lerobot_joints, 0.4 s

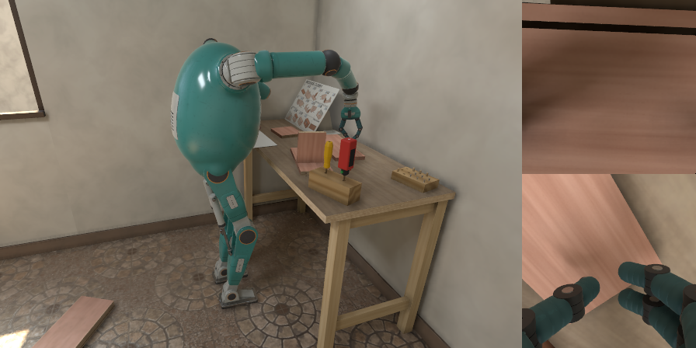R joints 101 25 -112 56 110 -63 86, 589 -97 859, 9 -10 -99, 76 -64 13, 13, tips 0 -16 145, 12 15 146, -12 14 146. L joints 31 104 -73 106 -89 39 14, 241 548 771, 0 1 -100, 100 1 0, 126, tips 0 89 137, 12 -86 139, -12 -86 139. Torso joints 486. Base. Camera -294 -1368 1325, 29 87 -41, 95 -32 1
{"right_j1.pos": 100.9, "right_j2.pos": 25.3, "right_j3.pos": -111.6, "right_j4.pos": 55.8, "right_j5.pos": 109.9, "right_j6.pos": -63.1, "right_j7.pos": 86.3, "right_grip.pos": 11, "right_thumb_x.pos": 0.0, "right_thumb_y.pos": -15.8, "right_thumb_z.pos": 145.4, "right_index_x.pos": 11.5, "right_index_y.pos": 15.2, "right_index_z.pos": 146.3, "right_middle_x.pos": -11.5, "right_middle_y.pos": 14.4, "right_middle_z.pos": 146.1, "left_j1.pos": 31.4, "left_j2.pos": 103.6, "left_j3.pos": -73.4, "left_j4.pos": 106.5, "left_j5.pos": -89.3, "left_j6.pos": 39.2, "left_j7.pos": 14.3, "left_grip.pos": 100, "left_thumb_x.pos": 0.0, "left_thumb_y.pos": 89.2, "left_thumb_z.pos": 136.9, "left_index_x.pos": 11.5, "left_index_y.pos": -86.2, "left_index_z.pos": 139.2, "left_middle_x.pos": -11.5, "left_middle_y.pos": -86.0, "left_middle_z.pos": 139.3, "t1.pos": 485.7, "forward.pos": 0.0, "left.pos": 0.0, "turn_left.pos": 0.0}

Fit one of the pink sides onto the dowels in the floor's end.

{"right_j1.pos": 101.0, "right_j2.pos": 25.3, "right_j3.pos": -111.6, "right_j4.pos": 55.8, "right_j5.pos": 109.9, "right_j6.pos": -63.1, "right_j7.pos": 86.4, "right_grip.pos": 11, "right_thumb_x.pos": 0.0, "right_thumb_y.pos": -15.8, "right_thumb_z.pos": 145.3, "right_index_x.pos": 11.5, "right_index_y.pos": 15.1, "right_index_z.pos": 146.3, "right_middle_x.pos": -11.5, "right_middle_y.pos": 13.9, "right_middle_z.pos": 145.8, "left_j1.pos": 31.3, "left_j2.pos": 103.3, "left_j3.pos": -73.6, "left_j4.pos": 106.5, "left_j5.pos": -89.3, "left_j6.pos": 39.4, "left_j7.pos": 14.4, "left_grip.pos": 100, "left_thumb_x.pos": 0.0, "left_thumb_y.pos": 75.2, "left_thumb_z.pos": 144.3, "left_index_x.pos": 11.5, "left_index_y.pos": -78.6, "left_index_z.pos": 143.1, "left_middle_x.pos": -11.5, "left_middle_y.pos": -77.7, "left_middle_z.pos": 143.3, "t1.pos": 485.5, "forward.pos": 0.0, "left.pos": 0.0, "turn_left.pos": 0.0}
